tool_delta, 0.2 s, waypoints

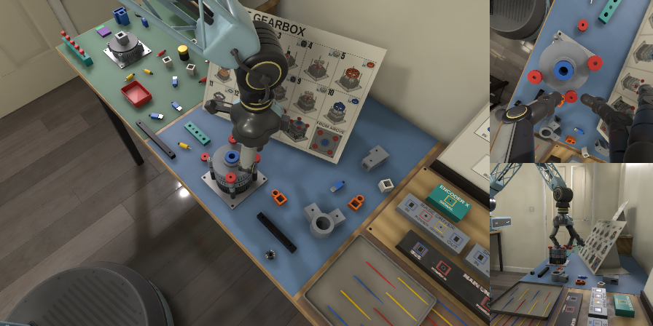R 11 624 399, 0 100 0, 31 0 95, 34, tips 0 -30 176, 30 119 162, 0 27 178, -30 114 166. Camera 746, -2 86 52, 100 2 0

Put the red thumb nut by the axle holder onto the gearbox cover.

R500500500500500500499t500500500i500505495m500500500r500505496
